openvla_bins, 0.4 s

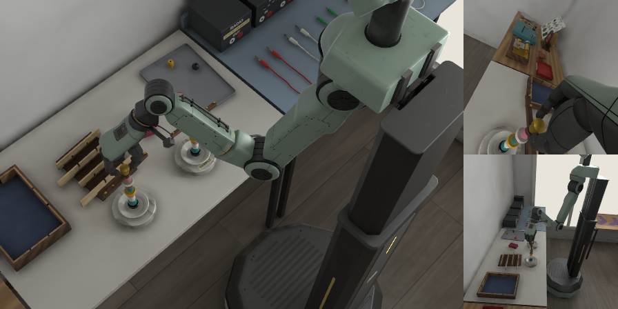R -287 34 1692, -2 52 85, -93 31 -21, 16, tips 17 32 149, 23 80 151, 8 53 85, -13 50 75. Base. Camera 1726, 2 -52 -85

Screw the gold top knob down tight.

128 128 128 128 128 128 0 120 137 128 137 119 127 128 128 128 128 128 128 128 128 128
